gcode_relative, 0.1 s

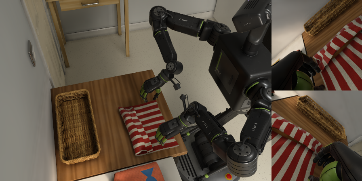R 421 -97 82, 6 0 -100, 100 0 6, 31, tips 15 24 125, 21 70 125, 4 70 125, -12 70 121, -27 72 109. L 418 136 81, 7 0 -100, -100 1 -7, 30, tips 15 -24 125, 21 -69 126, 4 -70 125, -13 -70 122, -28 -72 109. Base. Camera 706 713 1156, -16 -63 -76, -97 24 0

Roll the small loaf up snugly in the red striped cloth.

T1 G91 G1 X-17.1 Y0.1 Z-0.5 A-0.2 B1.3 C0.0 S30.6
T2 G91 G1 X-14.9 Y0.1 Z-0.4 A0.5 B1.7 C0.0 S30.6
